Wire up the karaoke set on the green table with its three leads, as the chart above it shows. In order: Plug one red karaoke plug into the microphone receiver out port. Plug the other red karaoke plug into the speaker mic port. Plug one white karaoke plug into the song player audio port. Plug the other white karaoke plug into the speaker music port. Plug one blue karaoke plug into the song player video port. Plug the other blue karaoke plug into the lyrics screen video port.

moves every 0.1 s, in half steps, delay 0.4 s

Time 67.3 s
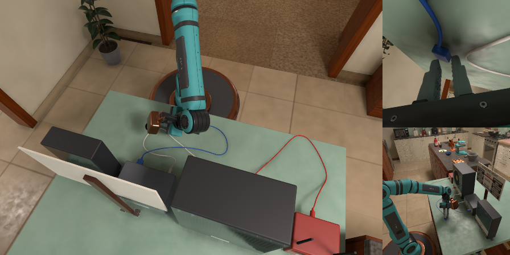C560 R464715385441569541479536409016

R509492505484498514500
R515490506496498516500
R517490509502500516500
R517488509504500515500
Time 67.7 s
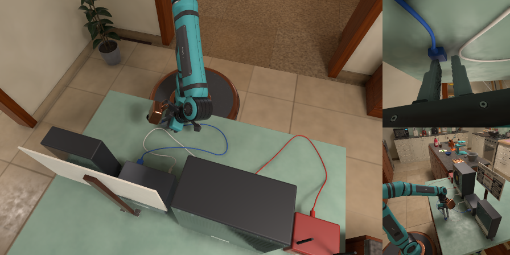C560 R463715384436574521477508403024

R515488508504500515500
hold
hold
hold
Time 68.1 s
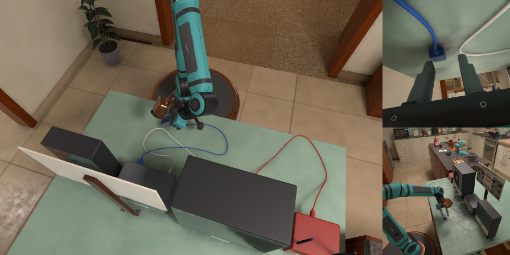C560 R465714385429569515478499402034

hold
R497508508502506500500
R492516511502510502500
R488524512
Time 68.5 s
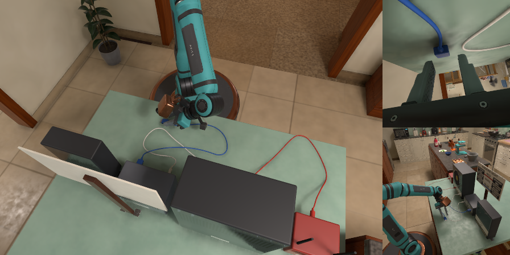C560 R467713386425564516478499402034

R489524508
hold
hold
R500500502
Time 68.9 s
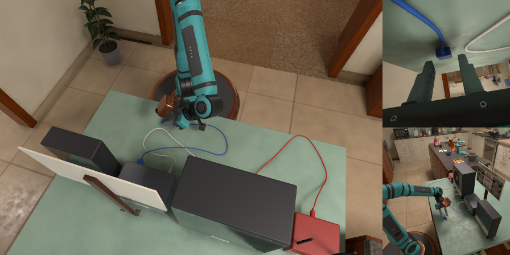C560 R467714387425564519475500403034

R500498502500500500466
hold
hold
hold
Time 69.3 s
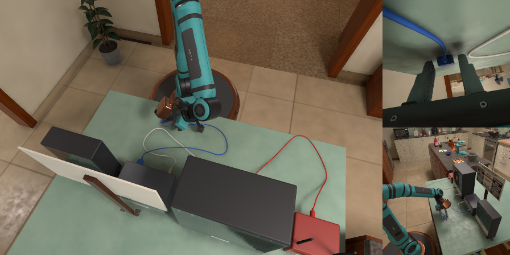C560 R465717387425563520474500403034

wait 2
R500490502
R500478502
R498456502498494498500
R493438505497484493500
R478428515497472491500
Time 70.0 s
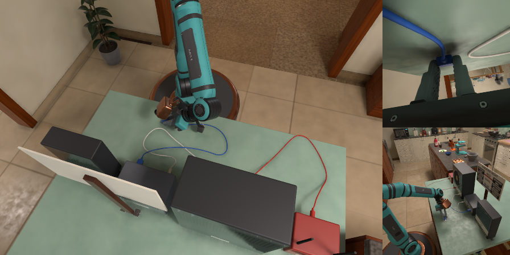C560 R465717387425563520474500403020

R459430528497460491500
R442444540499454494500
R433460545499450496500
R429472540498450498500
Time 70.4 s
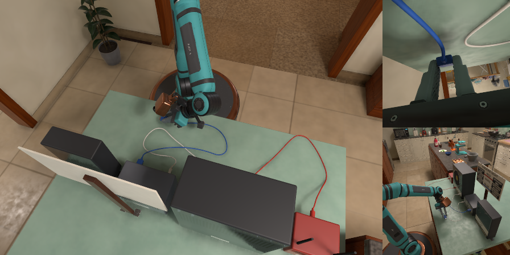C560 R465710387426565516479500402020

R431478530498450500500
R431484516498450500500
R431490502500450502500
R430498483498448502500
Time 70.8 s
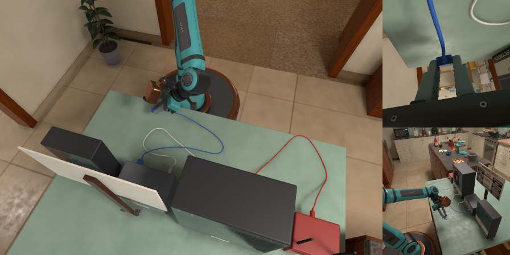C560 R455701393427568497504501400020

R432504468497448504500
R432510452497448504500
R434514440497450504500
R433516433497450504500
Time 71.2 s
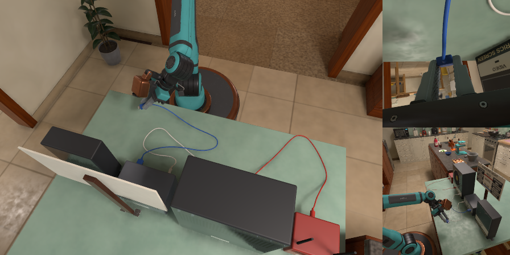C560 R443699396431569477532500405020

R435516434495452503500
R442512443495458503500
R450510452495466503500
R457508461495470503500
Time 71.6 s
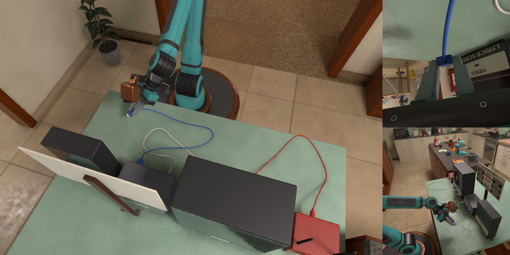C560 R432701387440568457559501419020

R461508464495472503500
R463508466496474501500
R465508466498474502500
R466508469498476502500
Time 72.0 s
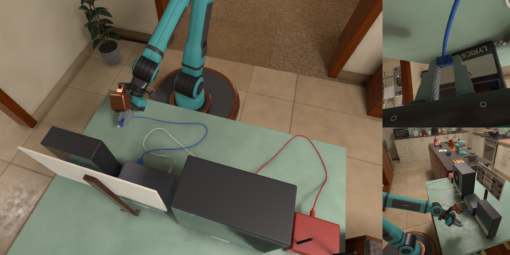C560 R423703378451566443576500435020

R467508465495476503500
R466510455493476503500
R464512444491474505500
R465514438489476504500
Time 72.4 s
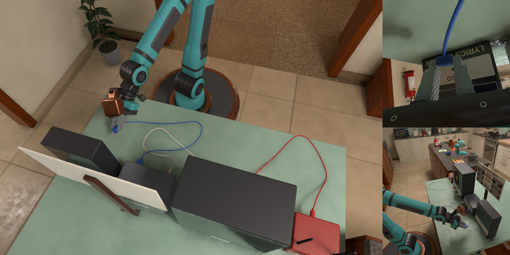C560 R416705371461565434586500449020

R471512439487480506500
R479508450487488506500
R488504470491494505500
hold
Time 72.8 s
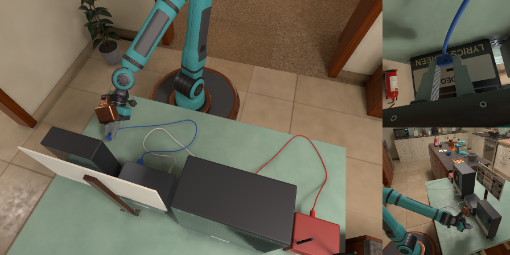C560 R411707364469562428592500460020

hold
hold
R494490497
R489482492502498500500
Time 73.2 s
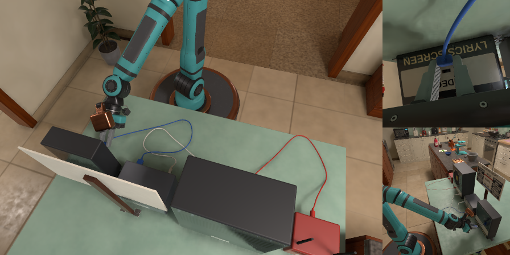C560 R408709356473557422594500467020

R486480488
R486482486
R488488484
R492492485
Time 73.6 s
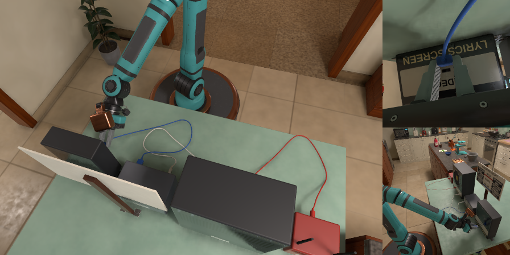C560 R407709355473557422594500467020

R494496485
R494496483
R494496483
R495498481
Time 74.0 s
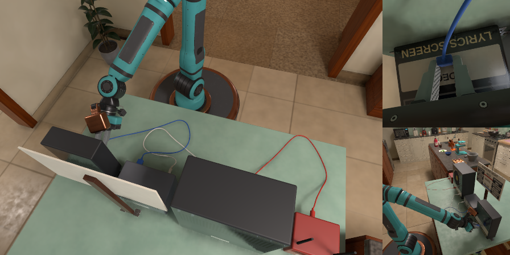C560 R405706353473557423595501468020

R496498483498500500500
hold
hold
hold
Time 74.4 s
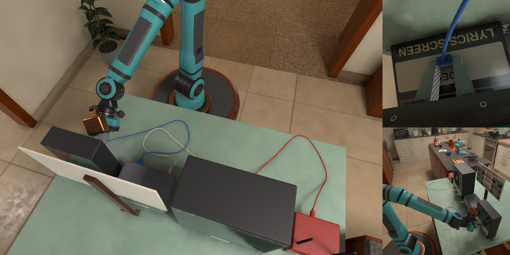C560 R404706351473558423595501468020

R500498500
R501498504
R503498505
hold
hold
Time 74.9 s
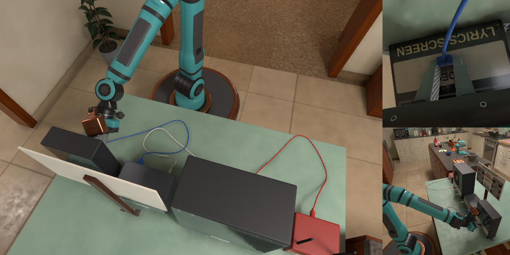C560 R404706349473558423595500468020

R504496503500500500514
hold
hold
R502498502
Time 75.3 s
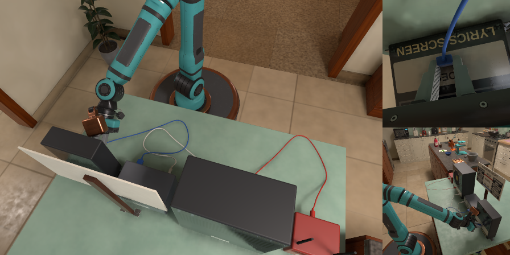C560 R404706349473557422595500468020

R504490513502500498500
R510476530507500497500
R519454551510500498507
R526436573515500496500
